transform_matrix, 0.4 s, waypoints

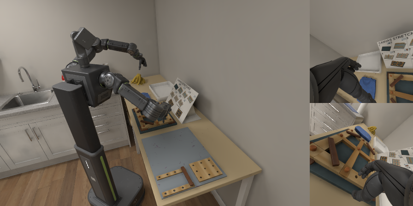R 369 -361 903, -1 1 -100, 78 62 0, 40, tips 13 14 104, 20 66 106, 6 66 105, -8 34 55, -17 33 50. L 550 -92 1277, 0 0 -100, -100 0 0, 81, tips 13 10 103, 18 -89 104, 3 -90 105, -11 -90 102, -24 -88 86. Base. Camera -591 -925 1682, 73 48 -48, 50 -86 -8
right matrix: -0.623 0.782 -0.011 0.369 0.782 0.623 0.006 -0.361 0.012 -0.004 -1.000 0.903; gripper: 0.040; thumb: 0.013 0.014 0.104; index: 0.020 0.066 0.106; middle: 0.006 0.066 0.105; ring: -0.008 0.034 0.055; little: -0.017 0.033 0.050
left matrix: 0.001 -1.000 -0.003 0.550 -1.000 -0.001 0.002 -0.092 -0.002 0.003 -1.000 1.277; gripper: 0.081; thumb: 0.013 0.010 0.103; index: 0.018 -0.089 0.104; middle: 0.003 -0.090 0.105; ring: -0.011 -0.090 0.102; little: -0.024 -0.088 0.086
base: 0.000 0.000 0.000

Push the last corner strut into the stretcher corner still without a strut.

right matrix: -0.187 0.982 -0.005 0.268 0.982 0.187 -0.002 -0.498 -0.001 -0.005 -1.000 0.903; gripper: 0.039; index: 0.020 0.065 0.105; ring: -0.008 0.033 0.055; little: -0.017 0.033 0.051
